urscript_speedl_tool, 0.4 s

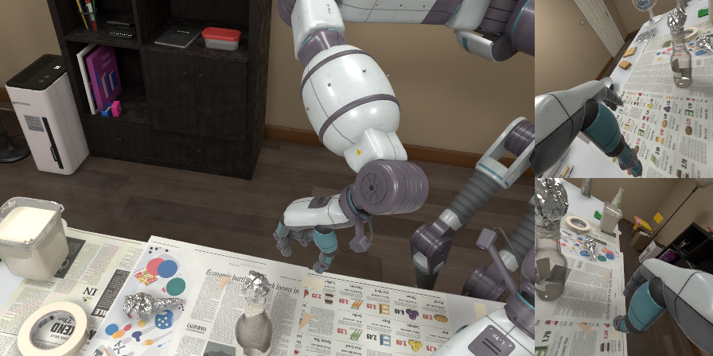R 103 635 510, 1 100 -1, -84 1 54, 31, tips 21 23 154, 22 93 155, 9 54 93. L 266 592 239, 0 100 0, 81 0 58, 119, tips 21 13 152, 30 -130 154, 6 -130 154. Camera 766, 4 65 76, 100 -5 0

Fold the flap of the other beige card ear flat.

halt
